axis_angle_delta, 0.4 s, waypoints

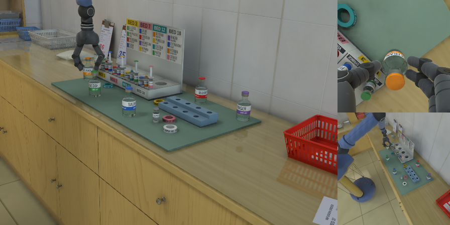R 645 -474 80, 1 0 -100, -6 100 0, 51, tips 0 -37 177, 15 36 178, -15 36 178. Base. Camera -1157 -1157 544, 93 14 -34, 17 -99 4

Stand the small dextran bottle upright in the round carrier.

position: 0.0 0.0 -0.2; rotation: 0.09 -1.00 -0.02 0.2; gripper: 2.7; thumb: 0.0 1.6 -0.4; index: 0.0 -1.3 -0.2; middle: 0.0 -1.2 -0.2
base: 0.0 0.0 0.0
